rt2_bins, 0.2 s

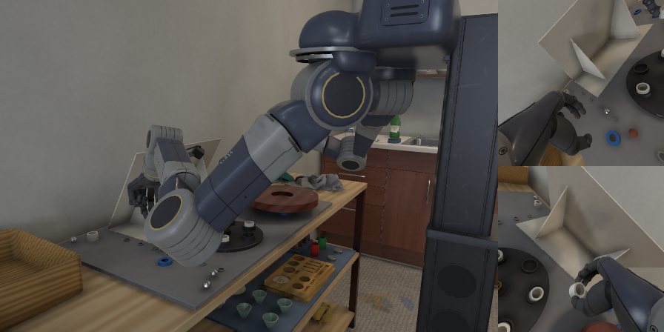R 572 -230 138, 0 0 -100, 98 17 0, 24, tips 15 28 124, 24 67 126, 6 68 125, -10 43 56, -22 42 51. L 560 134 139, 0 0 -100, -94 34 0, 38, tips 15 -20 124, 24 -73 125, 6 -73 125, -10 -40 66, -21 -39 60. Base. Camera -110 762 455, 51 -84 -20, -85 -52 1

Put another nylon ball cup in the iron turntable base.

0 131 172 124 129 126 128 231 128 128 128 128 127 127 128 127 127 128 128 128 128 128 128 128 128 128 128 128 128 155 128 128 128 128 128 128 128 128 128 128 128 128 128 128 128 128 128 128
